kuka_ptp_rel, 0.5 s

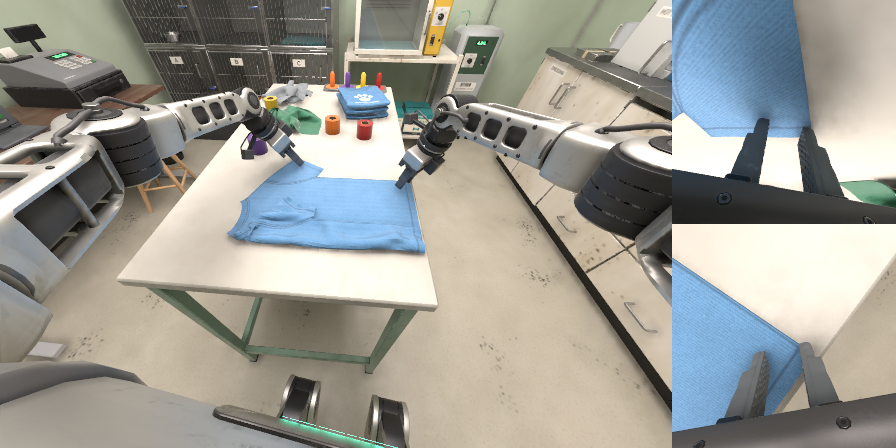R joints 86 10 -97 41 -80 66 -24, 635 -70 857, 18 24 -95, 81 -59 0, 29. L joints 83 29 -95 37 115 -56 -45, 679 252 857, 37 -36 -85, 70 71 0, 29. Torso joints 366. Base. Head 11 49. Camera 116 15 1237, 65 13 -75, 20 -98 0

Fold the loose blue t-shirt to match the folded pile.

R: PTP_REL {A1 0.52, A2 1.31, A3 -0.48, A4 3.88, A5 -0.59, A6 -0.41, A7 2.74}
R: GRIP(7.4)
L: PTP_REL {A1 1.66, A2 1.91, A3 -4.16, A4 4.88, A5 2.39, A6 2.38, A7 2.29}
L: GRIP(7.9)
SET_torso({t1 -1.3})
